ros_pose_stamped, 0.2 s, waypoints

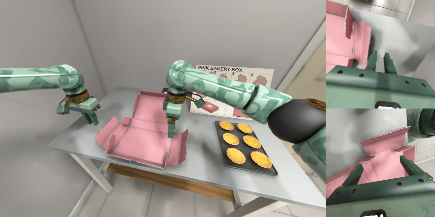R 522 40 123, -9 1 -100, -99 6 9, 104. L 485 406 108, 0 0 -100, 4 100 0, 20. Base. Head 12 37. Camera 199 18 458, 78 16 -61, 20 -98 0
right_pose: {position: {x: 0.5221, y: 0.0404, z: 0.1235}, orientation: {x: 0.683, y: -0.729, z: -0.034, w: 0.028}}
right_gripper: {position: 0.1039}
left_pose: {position: {x: 0.4846, y: 0.4055, z: 0.1078}, orientation: {x: -0.018, y: -1.000, z: 0.002, w: 0.001}}
left_gripper: {position: 0.0201}
base: {forward: 0.0000, left: 0.0000, turn_left: 0.000}
head: {pan: 0.205, tilt: 0.651}

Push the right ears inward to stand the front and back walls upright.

right_pose: {position: {x: 0.5189, y: 0.0392, z: 0.0910}, orientation: {x: 0.683, y: -0.729, z: -0.034, w: 0.028}}
left_pose: {position: {x: 0.4845, y: 0.4045, z: 0.1073}, orientation: {x: -0.019, y: -1.000, z: 0.005, w: 0.000}}
base: {forward: 0.0000, left: 0.0001, turn_left: 0.001}
